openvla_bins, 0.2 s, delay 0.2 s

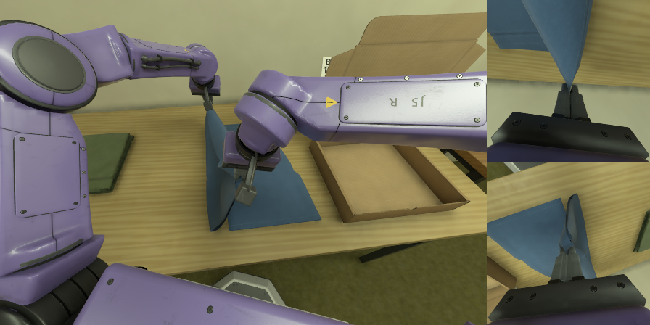R -8 22 407, -21 41 89, -98 -9 -19, 4. L -134 -242 689, -8 12 99, -100 -2 -8, 6. Base. Head 12 52. Camera 546, 0 -62 -79

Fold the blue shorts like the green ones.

149 134 136 123 130 145 9 146 130 134 132 126 134 0 128 128 128 128 128
